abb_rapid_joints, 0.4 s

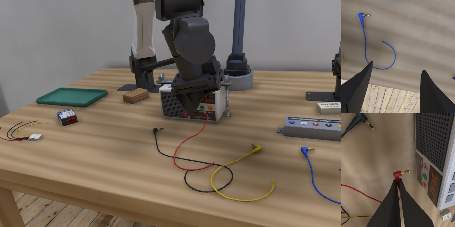R joints 41 33 78 73 72 -51, 326 -40 54, -25 20 -95, -97 -6 24, 6. L joints 1 23 76 79 91 3, 399 295 127, 4 1 -100, -5 100 1, 75. Camera 895 183 318, -83 -40 -40, -39 92 -10
T_ROB_R: MoveAbsJ [41.1,32.5,77.8,72.9,71.8,-51.4], vmax, fine, tool0;
T_ROB_R: g_MoveTo 5.6;
T_ROB_L: MoveAbsJ [0.7,22.6,75.8,79.1,90.6,3.3], vmax, fine, tool0;
T_ROB_L: g_MoveTo 75.0;

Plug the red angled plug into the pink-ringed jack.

T_ROB_R: MoveAbsJ [42.4,30.9,81.1,71.0,71.8,-50.2], vmax, fine, tool0;
T_ROB_R: g_MoveTo 0.8;
